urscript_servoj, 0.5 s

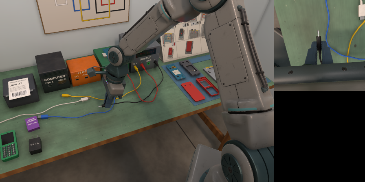R joints 54 44 32 108 -16 29 -59, 528 -206 73, 18 17 -97, 68 -73 0, 9. Torso joints 546. Base. Camera 217 328 718, 25 -69 -68, -92 -39 5
servoj([0.9378, 0.7757, 0.5538, 1.8777, -0.2868, 0.5125, -1.0363])
rq_move(234)
set_torso([0.546])
set_base([0.000, 0.000, 0.0000])

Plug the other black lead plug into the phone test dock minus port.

servoj([0.9106, 0.7457, 0.4315, 1.8399, -0.1921, 0.4736, -0.8062])
rq_move(255)
set_base([0.000, 0.000, -0.0003])
